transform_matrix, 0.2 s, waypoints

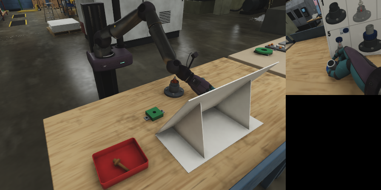R 679 394 904, 9 78 -62, 99 -12 0, 24, tips 15 20 124, 15 74 125, 6 43 74, -10 41 65, -22 39 60. Base. Camera 1182 -214 1374, -76 33 -56, 42 91 -4
matrix: 0.077 0.993 0.095 0.679 0.615 -0.122 0.779 0.394 0.785 -0.002 -0.619 0.904; gripper: 0.024; thumb: 0.015 0.020 0.124; index: 0.015 0.074 0.125; middle: 0.006 0.043 0.074; ring: -0.010 0.041 0.065; little: -0.022 0.039 0.060
base: 0.000 0.000 0.000

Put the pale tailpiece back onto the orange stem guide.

matrix: 0.077 0.993 0.095 0.679 0.615 -0.122 0.779 0.394 0.785 -0.001 -0.619 0.904; gripper: 0.019; thumb: 0.015 0.023 0.124; index: 0.015 0.070 0.125; middle: 0.007 0.044 0.074; little: -0.022 0.039 0.059
